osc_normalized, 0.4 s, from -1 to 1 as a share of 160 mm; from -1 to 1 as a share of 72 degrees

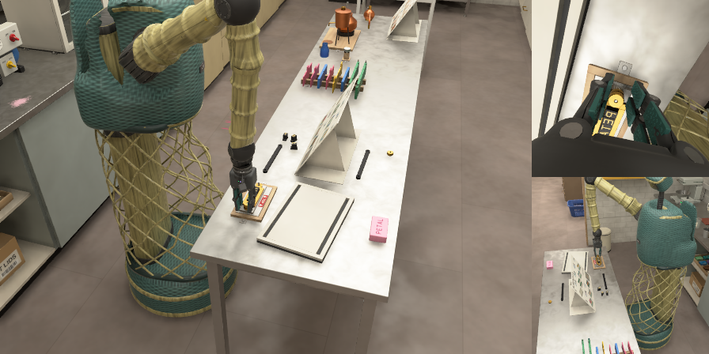R 435 -394 54, 1 0 -100, -99 12 -1, 32. Base. Camera 732 -1677 1149, -14 79 -60, 99 17 -1

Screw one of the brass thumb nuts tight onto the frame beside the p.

[0.061, 0.001, -0.004, -0.003, -0.005, 0.202, 0.74, -0.001, 0.000, -0.001]
